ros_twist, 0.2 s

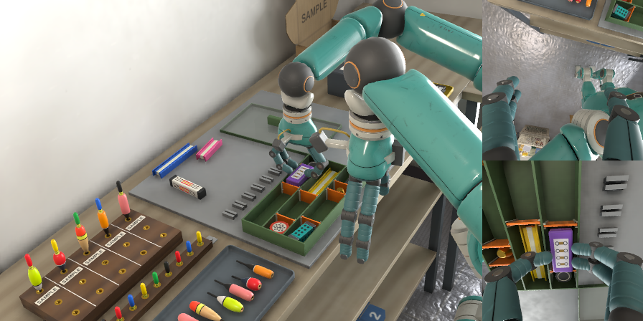R 523 -23 827, 1 0 -100, 99 -17 1, 26, tips 0 -23 130, 12 20 130, -12 20 130. L 267 337 1058, 0 0 -100, 0 -100 0, 126, tips 0 75 145, 12 -74 147, -12 -74 147. Base. Camera 95 994 1626, 41 -72 -56, -90 -43 -9

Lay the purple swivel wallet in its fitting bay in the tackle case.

right_twist: {linear: {x: 0.000, y: 0.000, z: -0.009}, angular: {x: 0.00, y: 0.00, z: 0.00}}
right_gripper: {position: 0.011}
right_thumb: {thumb_x: 0.000, thumb_y: 0.000, thumb_z: 0.000}
right_index: {index_x: 0.000, index_y: 0.000, index_z: 0.000}
right_middle: {middle_x: 0.000, middle_y: 0.000, middle_z: 0.000}
left_twist: {linear: {x: 0.000, y: 0.000, z: 0.000}, angular: {x: 0.00, y: 0.00, z: 0.00}}
left_gripper: {position: 0.126}
left_thumb: {thumb_x: 0.000, thumb_y: 0.000, thumb_z: 0.000}
left_index: {index_x: 0.000, index_y: 0.000, index_z: 0.000}
left_middle: {middle_x: 0.000, middle_y: 0.000, middle_z: 0.000}
cmd_vel: {linear: {x: 0.000, y: 0.000}, angular: {z: 0.00}}
